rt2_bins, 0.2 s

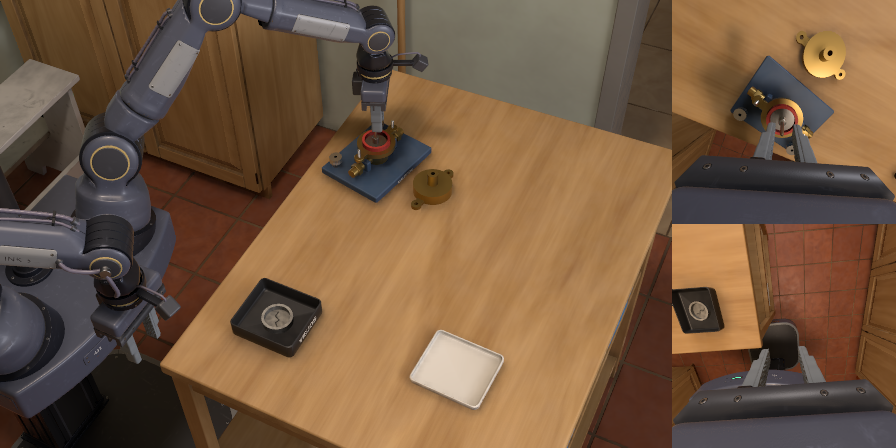R 364 -128 238, 0 0 -100, 0 -100 0, 40. L 414 579 126, 1 0 -100, 35 -94 0, 24. Base. Camera 1070 -698 1408, -35 57 -74, 89 46 -6

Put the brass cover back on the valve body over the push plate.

0 128 128 128 128 128 128 162 154 123 139 128 128 102 200 128 128 128
